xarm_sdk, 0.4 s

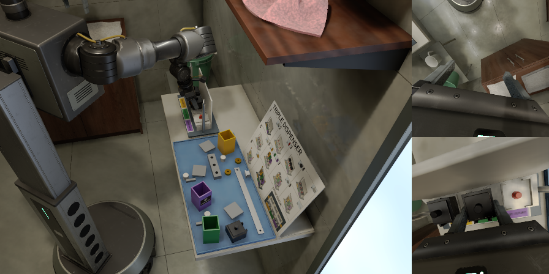R 563 -280 921, 25 -20 -95, -75 -65 -6, 55. L 540 330 1260, 0 0 -100, 0 100 0, 110. Camera -493 -888 1941, 62 32 -72, 47 -88 1
right.set_servo_cartesian([562.7, -280.1, 921.3, -176.3, -18.3, -50.2])
right.set_gripper_position(426)
left.set_servo_cartesian([540.0, 329.6, 1260.3, -180.0, 0.0, -180.0])
left.set_gripper_position(850)

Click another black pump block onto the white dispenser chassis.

right.set_servo_cartesian([564.9, -280.7, 905.4, -179.9, -15.2, -49.2])
right.set_gripper_position(341)
left.set_servo_cartesian([539.9, 329.8, 1260.6, -180.0, 0.0, -179.9])
